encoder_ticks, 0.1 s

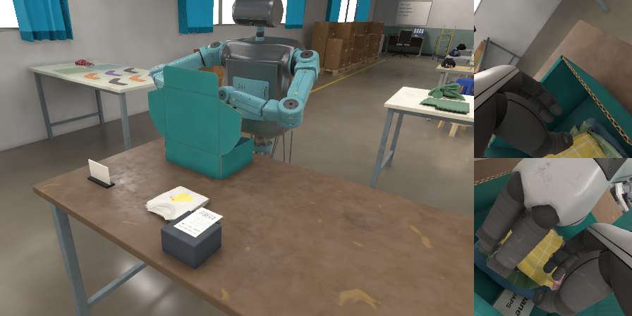R joints 70 44 -76 110 79 -56 -31, 444 -93 893, 16 -3 -99, 1 100 -3, 26, tips 15 26 124, 21 67 125, 4 67 126. L joints 68 16 -82 110 55 -60 -1, 372 -88 893, 16 -3 -99, -1 100 -3, 26, tips 15 -26 124, 21 -67 125, 4 -67 126. Torso joints 300. Base. Camera 1413 771 1395, -76 -50 -42, -56 83 3
2845,2547,1180,3302,2948,1408,1690,26,15,26,124,21,67,125,4,67,126,2822,2235,1117,3303,2669,1367,2036,26,15,-26,124,21,-67,125,4,-67,126,300,0,0,2048

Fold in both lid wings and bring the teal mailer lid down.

2866,2560,1204,3330,2978,1391,1704,26,15,26,124,21,67,125,4,67,126,2859,2229,1138,3330,2702,1315,2060,26,15,-26,124,21,-67,126,4,-67,126,300,0,0,2048
